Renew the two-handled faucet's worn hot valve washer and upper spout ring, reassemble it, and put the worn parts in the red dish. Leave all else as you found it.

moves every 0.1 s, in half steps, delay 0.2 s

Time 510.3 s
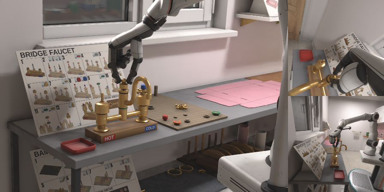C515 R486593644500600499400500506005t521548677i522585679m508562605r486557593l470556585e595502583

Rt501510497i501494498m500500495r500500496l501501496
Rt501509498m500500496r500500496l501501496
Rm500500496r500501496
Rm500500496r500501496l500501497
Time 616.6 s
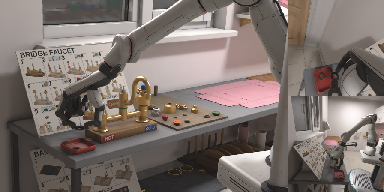C515 R454629607500600491400500506013t524541655i525588657m509562594r486559584l469558576e570512585

R500540497
R501528499
R503512500
hold
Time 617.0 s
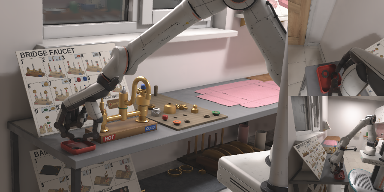C515 R453638607500600491400500506013t524541655i525588657m509562594r486559584l469558576e566515586

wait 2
Rt500503499
R501498499500498500500t500501500i500499500
Rt500499500i500501500
Rt500498500i500502500
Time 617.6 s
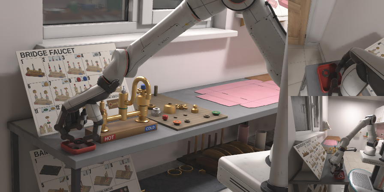C515 R453638607499600491400500506013t524541655i525588657m509562594r486559584l469558576e566515586

Rt500497500i500503500
R501496501t499494500i499508500m500499505r500498504l500499502
R501484501t500496500i499508500m500499508r500498507l500500504
R503468500t500498500m500500508r500499507l500500504
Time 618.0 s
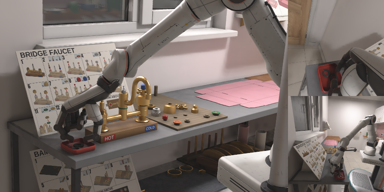C515 R453638607500600491400500505017t524539655i525590657m509562594r486559584l469557576e566515586

R504444504m500501506r500499504l500500504
R505426512r500500503
R506410524l501500502
R509404533l501499501
